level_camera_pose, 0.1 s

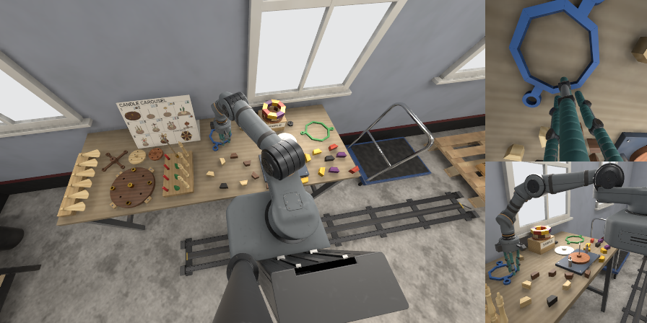R -119 914 632, 0 100 -1, 48 1 87, 36. Base. Camera 939, 0 89 46, 100 0 0
R470729408500600499548501587036 B500500500

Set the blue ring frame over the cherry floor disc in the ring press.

R470731408500600500548501587036
